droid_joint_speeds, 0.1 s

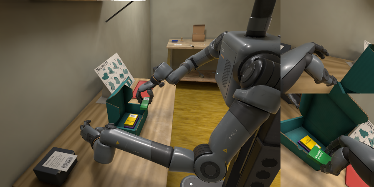R joints 28 50 -55 130 16 -83 70, 491 -98 1001, 1 -1 -100, 100 4 1, 35, tips 17 19 124, 26 71 125, 6 71 124, -15 70 121. L joints 20 22 -5 81 85 -43 4, 681 148 994, 13 -90 -41, -98 -6 -19, 75, tips 17 -1 124, 28 -92 125, 6 -92 124, -17 -93 121. Torso joints 766. Base. Camera 317 686 1506, 22 -85 -49, -97 -22 -4

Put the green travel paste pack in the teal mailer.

[0.49, -0.61, -0.25, -0.64, -0.02, -0.24, 0.31, 0.79, 0.000, 0.000, 0.000, 0.000, 0.000, 0.000, 0.000, 0.000, 0.000, 0.000, 0.000, 0.000, 0.00, 0.00, 0.00, 0.00, 0.00, 0.00, 0.00, 0.22, 0.000, 0.000, 0.000, 0.000, 0.000, 0.000, 0.000, 0.000, 0.000, 0.000, 0.000, 0.000, 0.000, 0.000, 0.000, 0.00]
